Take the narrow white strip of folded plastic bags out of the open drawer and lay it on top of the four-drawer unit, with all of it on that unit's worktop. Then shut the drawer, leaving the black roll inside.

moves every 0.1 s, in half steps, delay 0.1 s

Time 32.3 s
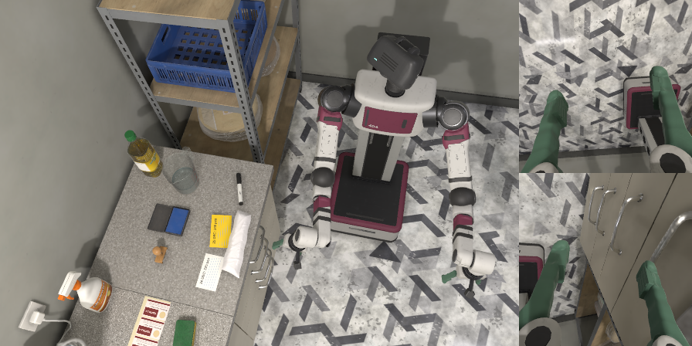C562 R477919383464593509410463522084e515872436 L632919349496600498400496506100e635875410

done
